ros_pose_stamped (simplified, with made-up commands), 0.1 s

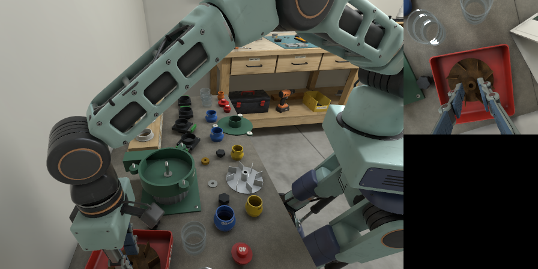R 551 383 61, -1 1 -100, -26 97 1, 32. Base. Camera 356 551 505, 18 -80 -57, -98 -21 -2
pose: {position: {x: 0.5510, y: 0.3826, z: 0.0613}, orientation: {x: 0.130, y: -0.992, z: -0.003, w: 0.003}}
gripper: {position: 0.0321}
base: {forward: 0.0000, left: 0.0000, turn_left: 0.000}

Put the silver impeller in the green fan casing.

pose: {position: {x: 0.5447, y: 0.3736, z: 0.1066}, orientation: {x: 0.130, y: -0.991, z: -0.004, w: 0.004}}
base: {forward: 0.0000, left: -0.0001, turn_left: 0.000}
